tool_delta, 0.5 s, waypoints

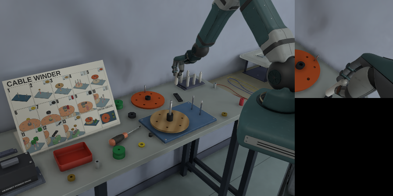R 177 616 1347, -7 99 15, -44 -16 88, 8, tips 15 35 124, 24 57 125, 7 58 125. Base. Camera 787, 2 49 87, 100 -3 0

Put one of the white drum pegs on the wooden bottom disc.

R632400512504505471492t501520493i498490496m499491496
